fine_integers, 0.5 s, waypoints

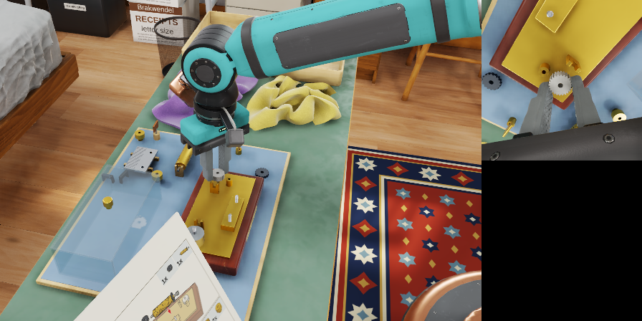R 706 68 70, 0 0 -100, 53 85 0, 24. Camera 429 679 662, 27 -71 -65, -93 -37 2
70588,6826,7045,8623,30173,-20,2361

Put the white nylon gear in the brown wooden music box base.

70568,6769,5869,8619,30173,-16,1764
